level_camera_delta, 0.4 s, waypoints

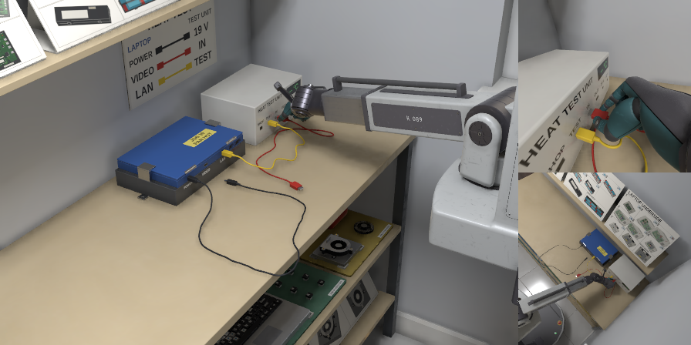R 57 1015 2056, -52 76 39, 55 -6 84, 0, tips 19 33 121, 16 62 122, 7 32 70, -8 28 64, -17 31 57. Base. Camera 1074, -1 51 86, 100 2 0

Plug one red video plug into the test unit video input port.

R501502501505498496500t501531484i506466485m500500500r500500499l501500501 B500500500
